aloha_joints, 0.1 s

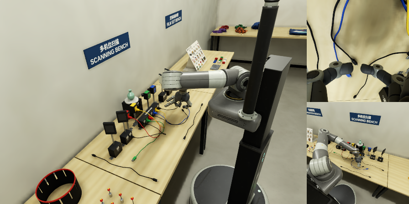R joints -58 80 -64 130 -55 -59 96, 496 -65 69, 21 -18 -96, 91 39 12, 15, tips 0 -22 157, 30 123 158, 0 16 158, -30 123 158. Torso joints 875. Base. Camera -272 1027 956, 60 -60 -52, -74 -67 -8
[-1.012, 1.391, -1.124, 2.275, -0.957, -1.031, 1.670, 0.10, 0.000, -0.022, 0.157, 0.030, 0.123, 0.158, 0.000, 0.016, 0.158, -0.030, 0.123, 0.158, 0.875, 0.000, 0.000, 0.000]

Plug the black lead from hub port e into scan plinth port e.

[-1.012, 1.456, -1.136, 2.232, -0.990, -0.975, 1.701, 0.02, 0.000, -0.016, 0.155, 0.030, 0.118, 0.162, 0.000, 0.007, 0.155, -0.030, 0.118, 0.163, 0.877, 0.000, 0.000, 0.000]
